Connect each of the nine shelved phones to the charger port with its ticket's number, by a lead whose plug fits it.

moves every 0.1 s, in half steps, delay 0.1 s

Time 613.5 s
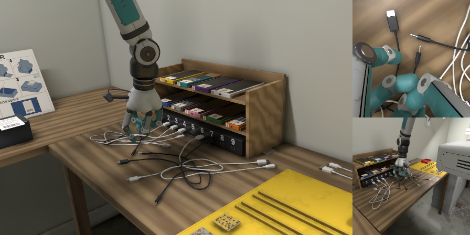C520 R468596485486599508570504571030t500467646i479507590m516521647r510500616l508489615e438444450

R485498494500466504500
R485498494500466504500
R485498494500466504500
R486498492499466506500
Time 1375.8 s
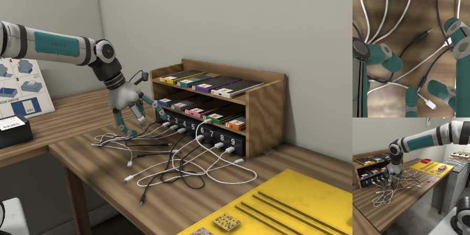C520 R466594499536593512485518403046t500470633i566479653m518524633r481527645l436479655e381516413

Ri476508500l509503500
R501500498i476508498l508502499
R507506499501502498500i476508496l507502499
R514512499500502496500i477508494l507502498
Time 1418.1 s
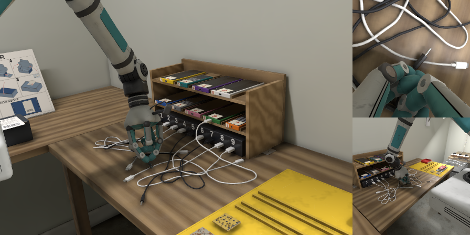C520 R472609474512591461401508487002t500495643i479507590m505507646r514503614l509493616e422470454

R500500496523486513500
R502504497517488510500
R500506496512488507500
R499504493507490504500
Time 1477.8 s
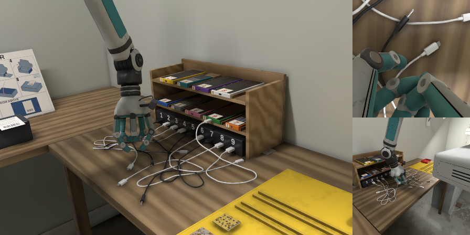C520 R461605483501594465401505512023t500476646i479507590m512516646r515503613l509494616e428456467

R498498499e509492512
Re509494509
R499496497e508494507
Re504496505
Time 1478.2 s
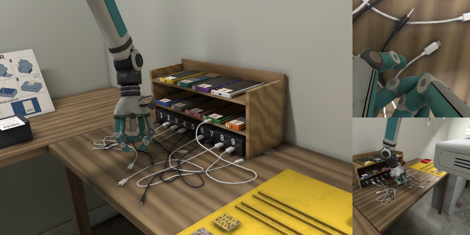C520 R461604483501594465401505512023t500476646i479507590m512516646r515503613l509494616e431454470

hold
hold
hold
hold
Rt500511500m495493500
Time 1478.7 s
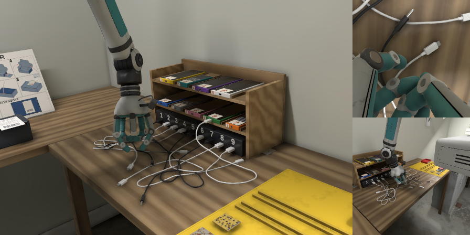C520 R461604483501594465401505512023t500476646i479507590m512516646r515503613l509494616e431454470

hold
Rt500508500
hold
hold
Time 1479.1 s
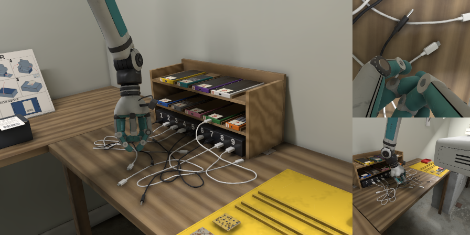C520 R461604483501594465401505512011t500486646i479507590m507510647r515503613l509494616e431454470

hold
Rt500501500
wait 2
R499502493501508498500
R498504487499516497500
R496508482497524496500
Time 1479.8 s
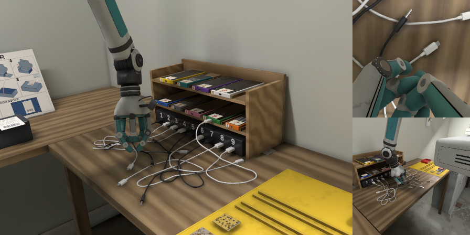C520 R461605482500594465401506516010t500487646i479507590m507510646r515503613l509494616e431454470

R497510480498530495500
R497512480497532494500
R496512482497528494500
R498514487497518496500
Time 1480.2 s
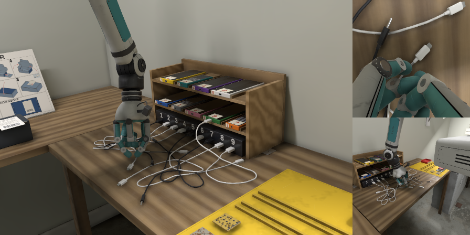C520 R460608478496593463407510537010t500487646i479507590m507510646r515503613l509494616e433456470

R499514490500508500500
R499512493
R498508492
R496504486
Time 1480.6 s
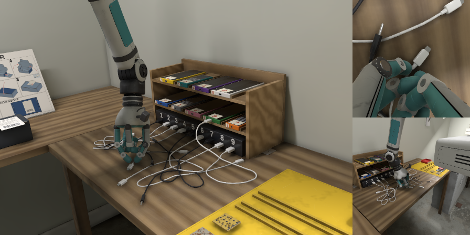C520 R460611476494593463410511542010t500487646i479507590m507510646r515503613l509494616e435459470

R495500484
R497498480500496500500
R497498477500494500500
R495498476501492498500
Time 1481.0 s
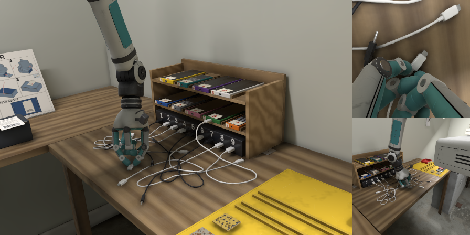C520 R459611473495593463409511540010t500487646i479507590m507509646r515503613l509494616e436459469

R497498477501492498500
R498498483500492500500m501501501
R499494490500494500500
R499486497500494500500
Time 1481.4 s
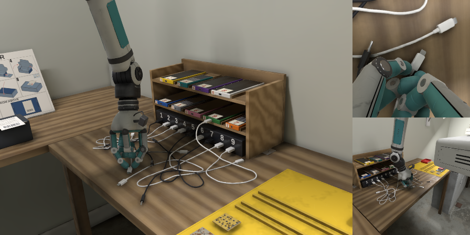C520 R459611469498593463407511535011t500487646i479507590m507510647r515503613l509494616e436457468

R500478504500494500500
R500474509500494500500
R499476506500494500500
R499486502500496500500
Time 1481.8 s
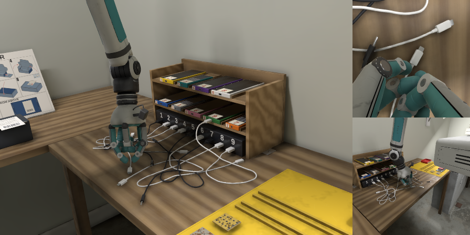C520 R459607471499593463406512531011t500487646i479507590m507510647r515503613l509494616e434454467

hold
R499498497
hold
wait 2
R501488498
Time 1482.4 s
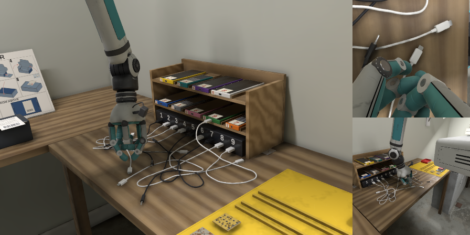C520 R459606471500593463405511530011t500487646i479507590m507510647r515503613l509494616e433452467

R503478499500498500500
R510478503505490498500
R521484507510482499500
R529490509514474499500
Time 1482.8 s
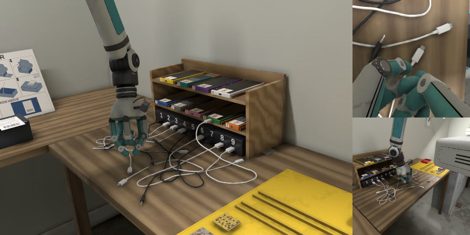C520 R462602473503594467403511523011t500487646i479507590m507510647r515503613l509494616e433449465

R534498512516470500500
R536502513517470498500
R536502513516470500500
R528500511513476501500
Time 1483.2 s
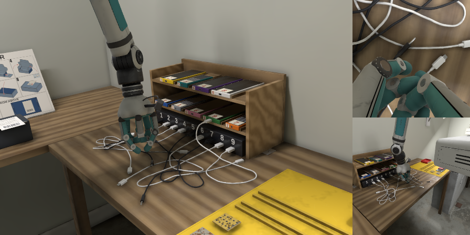C520 R469602476509597478401510504011t500487646i479507590m507510647r515503613l509494616e434447463

R521500507512484500500
R511500501507490499500
hold
R499498497500500500500
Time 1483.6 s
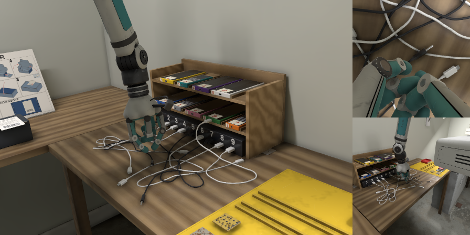C520 R473602478510598485401510494011t500487646i479507590m507510647r515503613l509494616e436447460

hold
Rt500505495i512496529m495493489r491494511l494505509
Rt500505487i563480562m498498489r484504518l437485536
Rt500500488i626460542m501501489r483507516l388470518
Rt500495492i622462523m504505492r485509507l395470506
